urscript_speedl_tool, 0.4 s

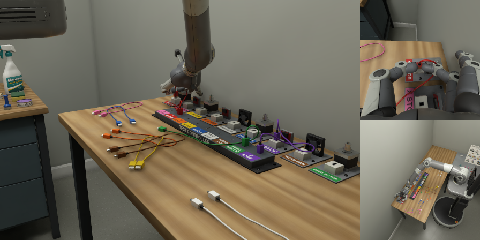R -18 323 1347, -29 61 74, 90 -8 42, 8, tips 0 -17 159, 30 95 176, 0 14 161, -30 99 176. Base. Camera 378, 0 31 95, 100 1 0

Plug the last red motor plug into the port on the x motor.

speedl(in_tool([-0.012, 0.002, 0.007, 0.28, 0.20, 0.01]), a=5)
rq_move(255)
set_thumb([0.000, 0.037, -0.034])
set_index([0.000, 0.007, -0.003])
set_middle([0.000, -0.049, -0.056])
set_ring([0.000, 0.005, -0.004])
set_base([0.000, 0.000, 0.000])
